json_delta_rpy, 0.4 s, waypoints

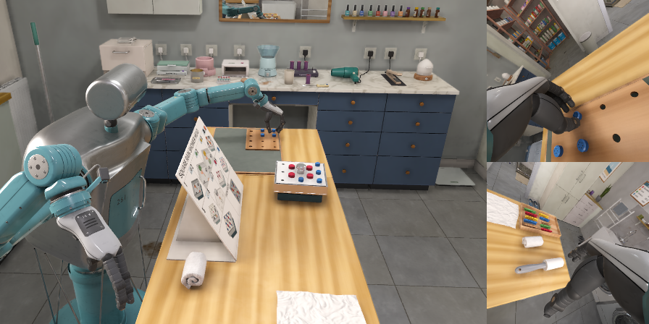R 465 -553 1073, 0 0 -100, 87 -50 0, 96, tips 15 -12 123, 21 106 124, 4 106 125. L 513 708 878, 0 0 -100, -86 -50 0, 22, tips 15 -28 125, 24 -66 125, 6 -65 125. Base. Camera 836 -1047 1588, -23 87 -44, 97 26 1

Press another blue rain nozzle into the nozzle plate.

{"right": {"position": {"x": 0.1, "y": 0.1, "z": -0.3}}, "left": {"position": {"x": 0.1, "y": 0.1, "z": -16.8}, "grip": 0.12, "thumb": {"thumb_x": 0.0, "thumb_y": -6.0, "thumb_z": 0.0}, "index": {"index_x": 0.0, "index_y": 5.0, "index_z": 0.0}, "middle": {"middle_x": 1.0, "middle_y": 5.0, "middle_z": 0.0}}}
